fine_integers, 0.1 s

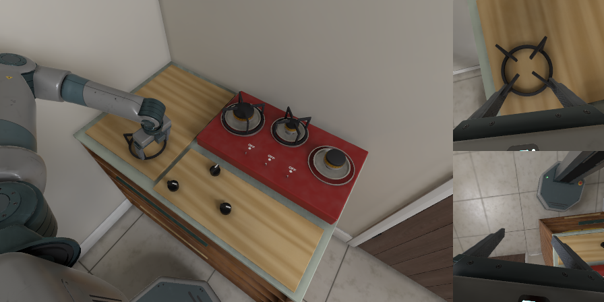R 361 -356 297, -1 0 -100, 0 100 0, 128. L 390 540 38, -6 30 -95, 99 17 0, 110. Base. Camera 256 -64 827, 36 43 -83, 77 -64 0
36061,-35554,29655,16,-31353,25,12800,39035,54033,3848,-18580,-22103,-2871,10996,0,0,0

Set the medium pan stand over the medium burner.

36052,-35529,29674,16,-31356,29,12800,39579,53527,7329,-19156,-21630,-3073,9665,5,1,5
